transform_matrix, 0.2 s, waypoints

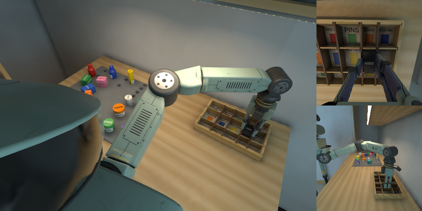R 722 -358 59, 0 0 -100, -23 -97 0, 33. Base. Camera 143 -173 677, 65 25 -71, 35 -94 0
matrix: 0.974 -0.227 -0.002 0.722 -0.227 -0.974 0.000 -0.358 -0.002 0.000 -1.000 0.059; gripper: 0.033
base: 0.000 0.000 0.000

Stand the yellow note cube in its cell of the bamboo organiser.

matrix: 0.974 -0.227 -0.003 0.721 -0.227 -0.974 0.000 -0.355 -0.003 0.000 -1.000 0.073
